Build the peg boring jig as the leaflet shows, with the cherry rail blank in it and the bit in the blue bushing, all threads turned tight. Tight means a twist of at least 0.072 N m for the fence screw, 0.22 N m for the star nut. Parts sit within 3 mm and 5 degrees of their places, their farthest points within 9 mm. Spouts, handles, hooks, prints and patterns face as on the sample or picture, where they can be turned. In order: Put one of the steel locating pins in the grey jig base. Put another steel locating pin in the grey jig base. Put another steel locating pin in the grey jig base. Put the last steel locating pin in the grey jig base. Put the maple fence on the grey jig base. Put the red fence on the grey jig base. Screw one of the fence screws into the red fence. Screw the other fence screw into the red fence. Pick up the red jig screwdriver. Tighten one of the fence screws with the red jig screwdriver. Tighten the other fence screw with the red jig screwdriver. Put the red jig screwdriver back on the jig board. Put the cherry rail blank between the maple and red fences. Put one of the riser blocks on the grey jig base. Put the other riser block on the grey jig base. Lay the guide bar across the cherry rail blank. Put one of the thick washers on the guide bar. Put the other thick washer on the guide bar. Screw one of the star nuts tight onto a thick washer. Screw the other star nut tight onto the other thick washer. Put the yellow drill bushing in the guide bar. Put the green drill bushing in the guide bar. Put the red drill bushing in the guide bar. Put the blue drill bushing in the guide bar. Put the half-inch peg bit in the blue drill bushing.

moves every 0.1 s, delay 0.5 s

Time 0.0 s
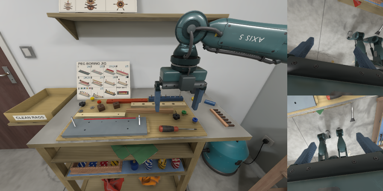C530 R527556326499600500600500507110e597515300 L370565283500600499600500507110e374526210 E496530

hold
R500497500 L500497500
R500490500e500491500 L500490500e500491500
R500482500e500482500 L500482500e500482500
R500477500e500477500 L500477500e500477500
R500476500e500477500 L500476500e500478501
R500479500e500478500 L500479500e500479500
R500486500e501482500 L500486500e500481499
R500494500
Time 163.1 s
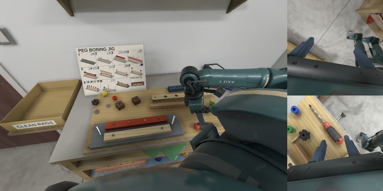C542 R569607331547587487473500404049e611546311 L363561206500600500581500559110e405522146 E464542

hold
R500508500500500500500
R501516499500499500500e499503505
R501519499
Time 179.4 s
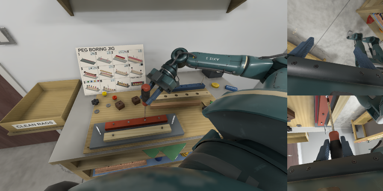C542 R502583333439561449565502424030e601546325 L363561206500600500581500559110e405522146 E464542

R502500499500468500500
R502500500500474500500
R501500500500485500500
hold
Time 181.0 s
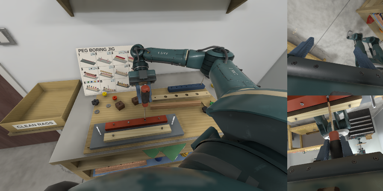C542 R503585333513562423598503518030e565548346 L363562206500600500581500559110e405522146 E464542

R499503500500513500500
R499503500501517500500
R499502500501517500500
R499502500500518500500
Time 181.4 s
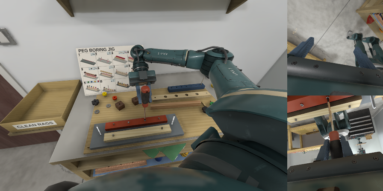C542 R503585333513562423598502518030e565549346 L363562206500600500581500559110e405522146 E464542

R499502500500518500500
R499502500500518500500
R499502500501518500500
R499502500501519500500
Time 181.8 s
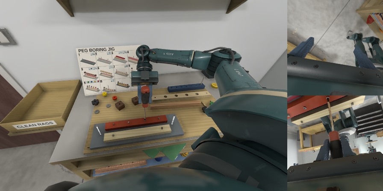C542 R503585333499562422600502500030e570549344 L363562206500600500581500559110e405522146 E464542

R499502501500519500500
R499502501500518499500
R499502501500518499500
R500502501500518500500
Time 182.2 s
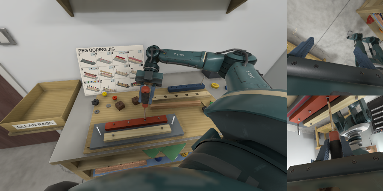C542 R502585333478562424597503475030e579549340 L363562206500600500581500559110e405522146 E464542

R500502501500519500500
R499502501500519499500
R499502501500518499500
R500502501500518499500
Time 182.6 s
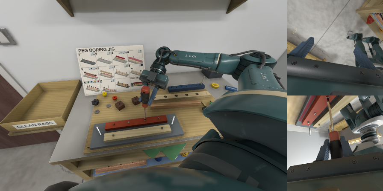C542 R502585333460562432587503450030e589548335 L363562206500600500581500559110e405522146 E464542

R500502501500518499500
R500502501500514499500
R500502501500510500500
R500502500500508500500
